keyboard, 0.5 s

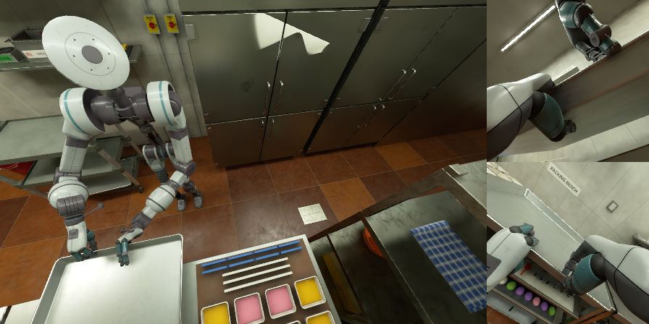R -712 921 96, -2 96 -28, 26 -26 -93, 0, tips 21 47 152, 30 69 155, 5 67 154. L -562 948 46, 23 8 -97, -9 99 6, 0, tips 21 -30 153, 29 -46 148, 6 -50 149. Base. Camera 1941, 2 82 57, 100 -3 0

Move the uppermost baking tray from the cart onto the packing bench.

R> d10 f28 s14 i1 q1 j1 x1 index 0 -1 0 L> d17 f35 s10 i3 q2 j2
